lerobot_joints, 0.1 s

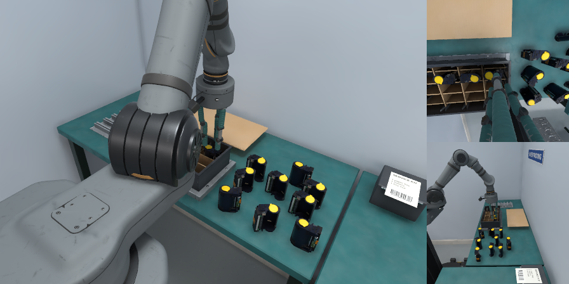R joints -1 -21 38 106 -10 40 -29, 570 143 120, 3 1 -100, 64 -77 1, 32. Torso joints 798. Base. Camera -7 -240 613, 68 45 -58, 57 -82 4
{"j1.pos": -0.8, "j2.pos": -20.9, "j3.pos": 37.7, "j4.pos": 105.5, "j5.pos": -10.5, "j6.pos": 40.5, "j7.pos": -28.6, "grip.pos": 25, "t1.pos": 798.1, "forward.pos": 0.0, "left.pos": 0.0, "turn_left.pos": 0.0}

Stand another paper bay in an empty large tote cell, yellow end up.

{"j1.pos": 4.6, "j2.pos": -20.7, "j3.pos": 36.7, "j4.pos": 108.5, "j5.pos": -9.7, "j6.pos": 39.1, "j7.pos": -38.7, "grip.pos": 25, "t1.pos": 798.0, "forward.pos": 0.0, "left.pos": 0.0, "turn_left.pos": 0.0}
